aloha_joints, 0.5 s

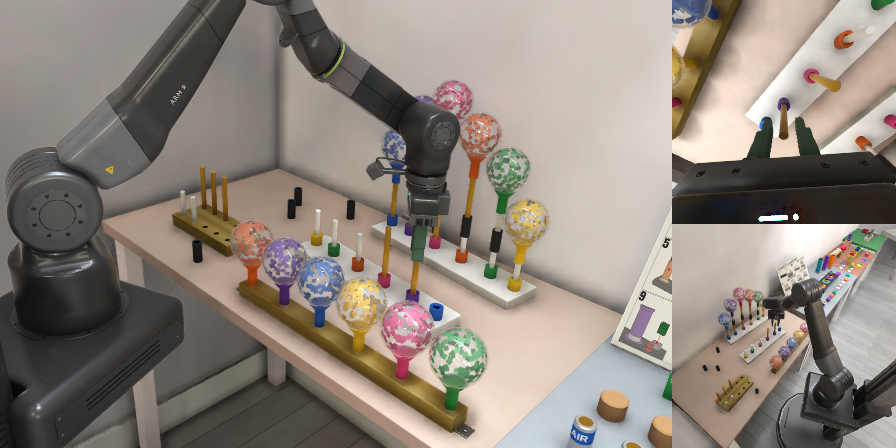R joints 39 52 73 0 56 31, 465 -417 135, 0 0 -100, 94 34 0, 30. Torso joints 458. Base. Camera -518 -669 661, 83 35 -43, 41 -91 4
[0.687, 0.904, 1.266, -0.002, 0.972, 0.534, 0.27, 0.458, 0.000, 0.000, 0.000]

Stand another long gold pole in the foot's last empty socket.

[0.639, 0.809, 1.298, -0.002, 1.035, 0.581, 0.27, 0.458, 0.000, 0.000, 0.000]
